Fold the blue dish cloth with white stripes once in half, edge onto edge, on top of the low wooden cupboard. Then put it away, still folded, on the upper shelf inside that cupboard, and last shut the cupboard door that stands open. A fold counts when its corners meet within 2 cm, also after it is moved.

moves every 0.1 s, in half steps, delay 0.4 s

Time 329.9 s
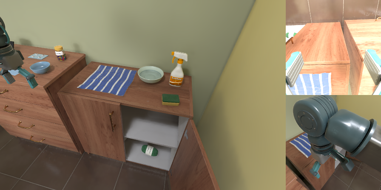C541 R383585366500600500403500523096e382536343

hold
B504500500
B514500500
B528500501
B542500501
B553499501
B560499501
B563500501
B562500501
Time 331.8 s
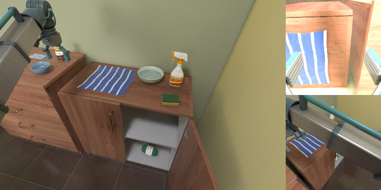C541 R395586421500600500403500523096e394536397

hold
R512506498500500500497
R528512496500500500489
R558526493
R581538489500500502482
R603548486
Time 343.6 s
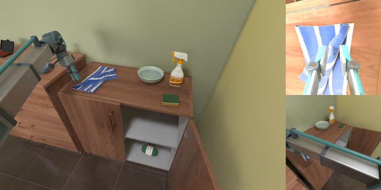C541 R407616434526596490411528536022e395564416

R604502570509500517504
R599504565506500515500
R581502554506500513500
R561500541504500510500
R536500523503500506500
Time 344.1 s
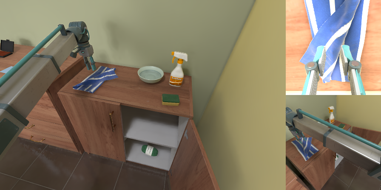C541 R428611451508600496408509537027e423558430

R516500510
hold
hold
R500500500
hold
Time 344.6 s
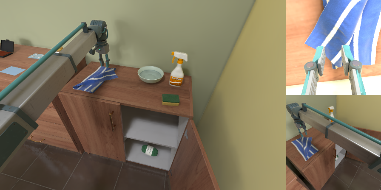C541 R443612460500600499407500538028e437558437

R504504499500498500500
R512510498500496500500
R528524496500492502500
R544540495501486504500
R558552493501482504500
R565560492503480504500
R561558490503482504500
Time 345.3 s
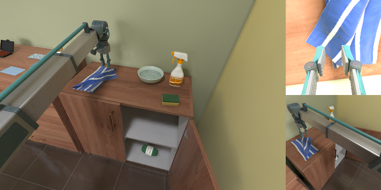C541 R444612461500600500407500537028e438559437

R547552492502486502500
R532544495500490502500
R516538497
R506532499
R502530500
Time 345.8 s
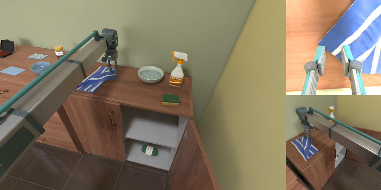C541 R457624459497600501403497524028e452571434

R500524500
hold
hold
R500504500500500500472
hold
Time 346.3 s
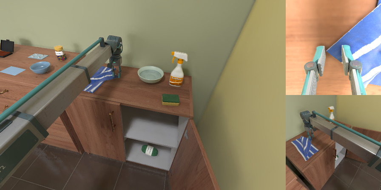C541 R460632458496600501402496521028e455577434

hold
hold
hold
hold
hold
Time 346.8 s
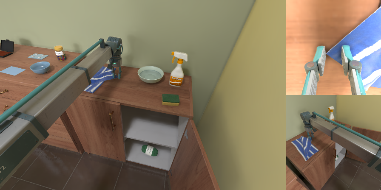C541 R460632458496600501402496521018e455577434

hold
hold
hold
R495492505502504498500
R489482510501510496500
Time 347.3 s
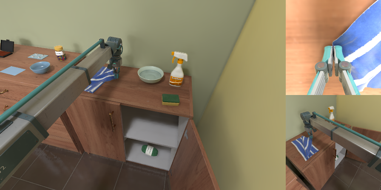C541 R460633458496600501402496521002e455577434

R481466519503516493500
R474456524505522493500
R465456532507528493500
R458460539509534493500
R451470546509538493500
R447478549509542493500
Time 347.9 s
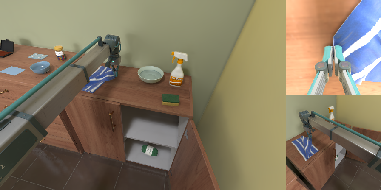C541 R457628461499600503404499528002e450573436

R445486551509544494500
R443492552509546494500
R444500554507544495500
R443508552506544497500
R447516551506542497500
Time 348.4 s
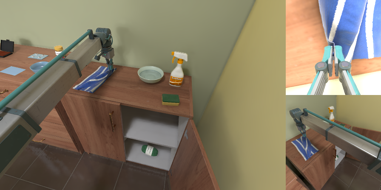C541 R446621471506599508416501555002e438567442

R447524549504540499500
R451528548504538499500
R452528544502534500500
R463526536502526500500
R474524524500516500500
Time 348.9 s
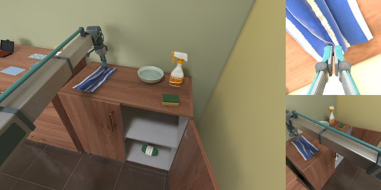C541 R435623481512599510436500577002e426568450

R482522517
R488520512
R493514507
hold
hold
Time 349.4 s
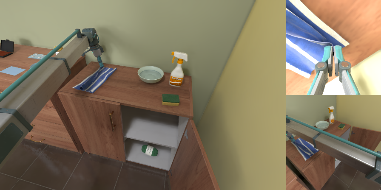C541 R427628489514599508453499588002e417574459

hold
R500500500
hold
R500500500500500500518
hold
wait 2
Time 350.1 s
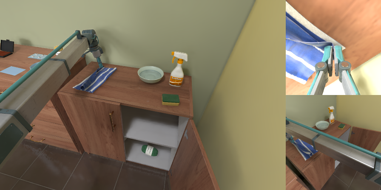C541 R426631490514599508453499588002e415576461

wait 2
R500496500504500501500
R498488502509498505500
R496488511515498508500
R490496524522496511500
R487508530522496511500
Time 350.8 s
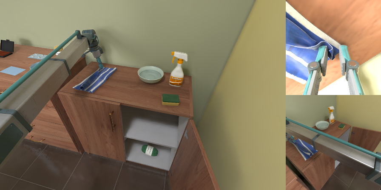C541 R426631490514599508453499588020e415576461

R488516526516496510500
R493514517509498505500
hold
R499504504
hold
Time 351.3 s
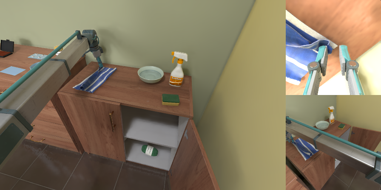C541 R424630493508598520452487587020e417576458

hold
R500494500
R500480498
R501458496
R500440486500498500500
R499438466496494501500
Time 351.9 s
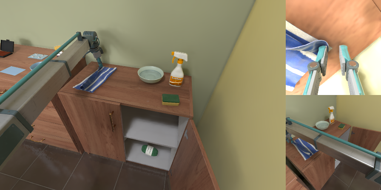C541 R424631496506597523452482586020e417577458

R496444440492488501500
R496454413490480500500
R495464393486476498500
R495476381486472500500
R495486377488468500500
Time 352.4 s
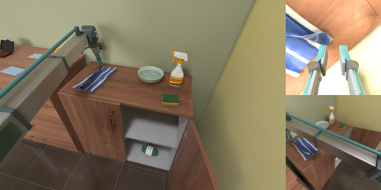C541 R423621492505597522450483585020e418569456

R497500377490466502500
R497510377490464504497
R499516379491464506500
R499518379493464505500
R499518379493464505500
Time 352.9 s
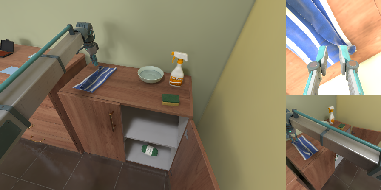C541 R422615465502599514432491572020e418562433

R499518379493464505500
R500518387493466505500
R500516399492470503497
R498512423494476503500
R498508450496484501500
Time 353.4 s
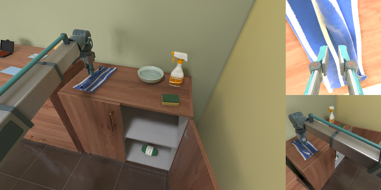C541 R422618439495600508415492552017e421565410

R500504474
hold
hold
hold
R502500514500506500500
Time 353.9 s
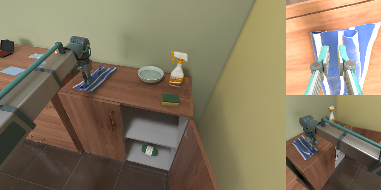C541 R422621423492600504407491537014e422568396

R507500529498512500496
R515502554498524498500
R520502576497534496495
R525502593497542494500
R526502599495546495500
R526502601495546495500
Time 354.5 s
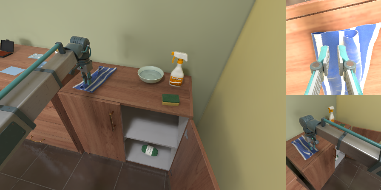C541 R423621425492600503409492541014e423567400

R526502601497546494492
R524502601497546494500
R524504599497546496500
R521510594497542496500
R518516586500538498500
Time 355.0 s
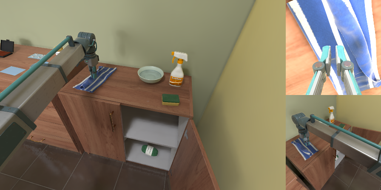C541 R428621443496600502424496565008e425567418

R512526573500532498500
R505534558500524500500
R493542533500514500500
R482540511
R466528491
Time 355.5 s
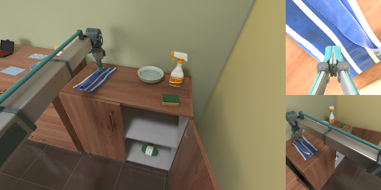C541 R433623466500600500452500588000e429569443

R456514479
R451504471
R450500465
R451500461
R456500454
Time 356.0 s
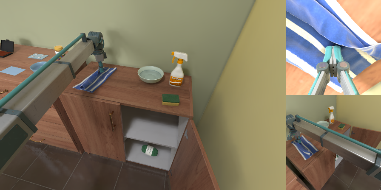C541 R429631471500600500460500592000e425576446

R463500447
R467500443
R469500442
R469500442
R474500450
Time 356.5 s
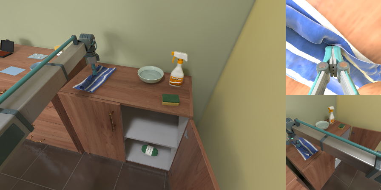C541 R419631463500600500460500592000e416576437

R480500461
R490500477
hold
R500500498
hold
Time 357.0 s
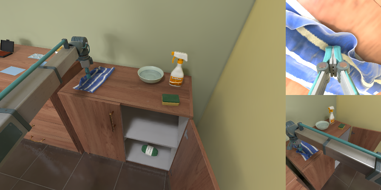C541 R413631451500600500460500591000e411576427

hold
R506494509500506500500
R515486518500514500500
R526478534500522500500
R536476547500530500500
R543484566500536500500
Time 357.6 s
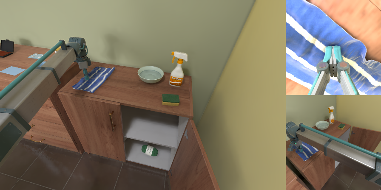C541 R412631449500600500460500592000e410576424

R549492579500542500500
R551500589500546500500
R551502593500546500500
R551504591500546500500
R548504586500542500500
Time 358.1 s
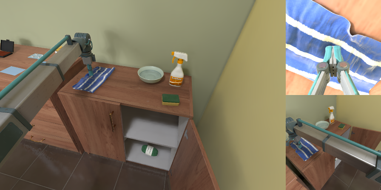C541 R419627460500600500482500598000e417572435

R537510567502534500500
R526516549502522500500
R517524530
R511524518
R506518509
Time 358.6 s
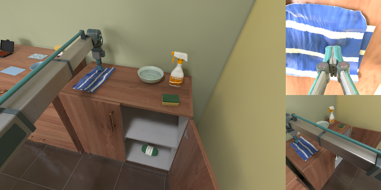C541 R430628479500600500515500599000e426573455

hold
hold
hold
R506500501500506500500
R511500504500510500500
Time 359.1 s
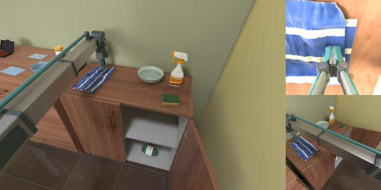C541 R432632483500600500520500598000e429576459

R517500507500514500500
R520500509500516500500
R520500509500516500500
R517500507500514500500
R511500506500510500500
hold
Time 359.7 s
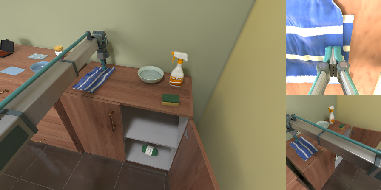C541 R435632484500600500527500596000e431577460

hold
hold
R506500499500502500500
R512500498
R518500497500506500500
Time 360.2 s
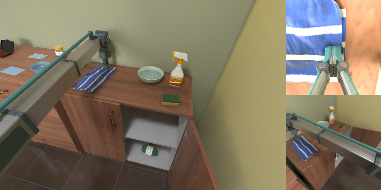C541 R437632486500600500533500594000e433577461

R520500499500506500500
R520500499500506500500
R518500499500506500500
hold
hold
hold
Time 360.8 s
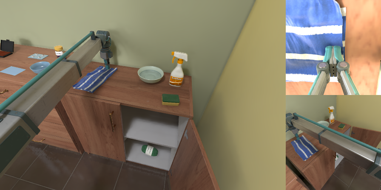C541 R440632485500600500536500593000e435577461

hold
R500488498
R499474494500500500510
R497456478500500500508
R491452459500500500520
R484464426500502500500
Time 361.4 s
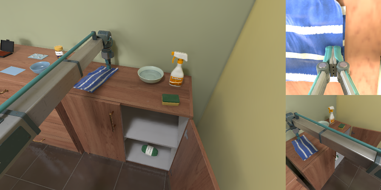C541 R442632485500600500538500592000e437577461

R477482396500502500528
R472496377500504500500
R471502369500504500535
R471504369498504500500
R471504369498504500522
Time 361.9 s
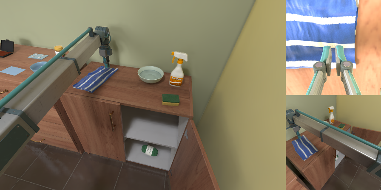C541 R440624477500600500539500592010e436570454

R472504375
R473506383500504500509
R480516402
R488528423
R500536449
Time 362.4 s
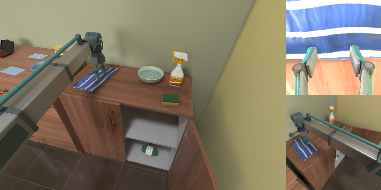C541 R433624445500600500542500591062e429570421

R507538467
R511534482
R509528491
R506518497
hold
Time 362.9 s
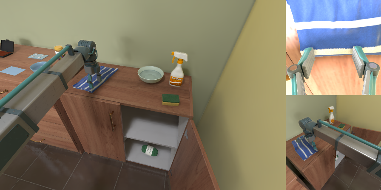C541 R431630429500600500543500590064e427575405

hold
hold
R502494500
R502480502
R501460508
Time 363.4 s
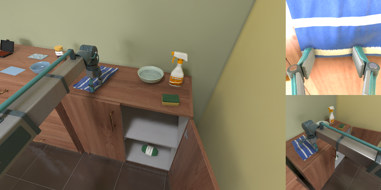C541 R432633428499600500543500590064e428578404

R501444518500500498495
R503444542
R505454570500500500490
R507470596
R508478612500500500494
R509484618
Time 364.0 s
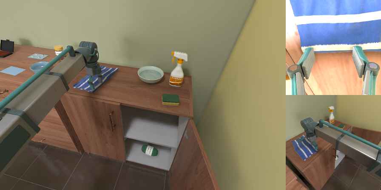C541 R433626430500600500543500590064e428571407

R509484622500500500493
R509486622
R509486620500500500495
R508486612
R508488598
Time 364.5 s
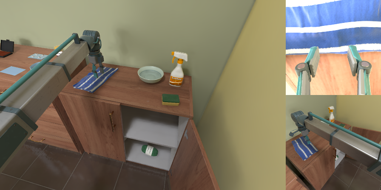C541 R434620449500600500543500590048e429566425

R506490574
R504494550
R502496526
hold
hold
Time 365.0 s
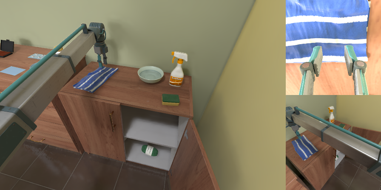C541 R436617476500600499543501590038e432563454

hold
hold
hold
R503508504
R507520505
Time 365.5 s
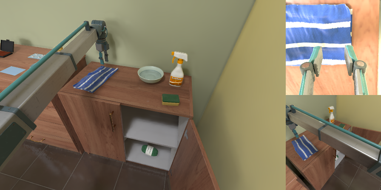C541 R436616481500600500543500590038e432563457

R514538510
R520552511
R518554511
R513550508
R507540505
R504534501
R502530500
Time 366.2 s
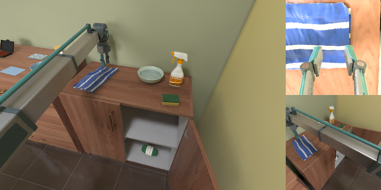C541 R439623483500600500543500590038e435570459

R502526500
R500516500
hold
R500506500500500500497
R500506500500500500508
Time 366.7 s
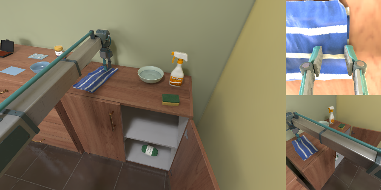C541 R440632483500600500543500590038e435577459

hold
hold
hold
hold
R500506500498500500490
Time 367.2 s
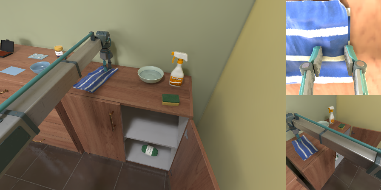C541 R440632483500600500543499590038e435577459

R500506500498500500490
R500506500498500500490
R500506500500500500510
R500508500500500500509
hold
hold
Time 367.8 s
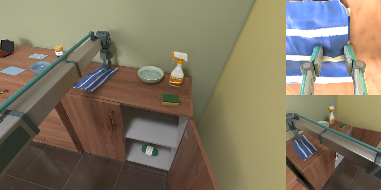C541 R440632483500600500543500590032e435577459

R500504500498500502490
R500506500498500502490
R500506500498500500490
R500506500500500500490
R500506500500500500490
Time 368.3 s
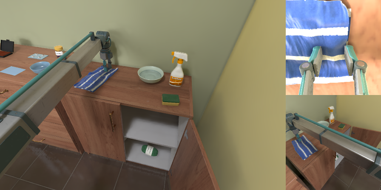C541 R440632483501600501543499590035e435577459

R500506498500500500491
R500506498498500500493
R498506500498500500495
hold
hold
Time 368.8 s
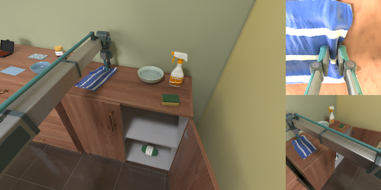C541 R440632484500600501543499590014e436577459

R500506500
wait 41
R497494494
R494480487
R488458476
R485440470
R485442472
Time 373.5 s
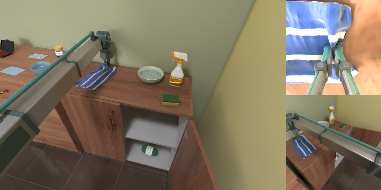C541 R440632483500600500543500590004e435577459

R488454478
R494474487
hold
hold
hold
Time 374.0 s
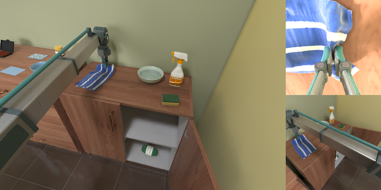C541 R438623478500600500543500590003e433567453

R496492490
R491480479
R479458459502498500500
R470440440502496500500
R461424423502494500500
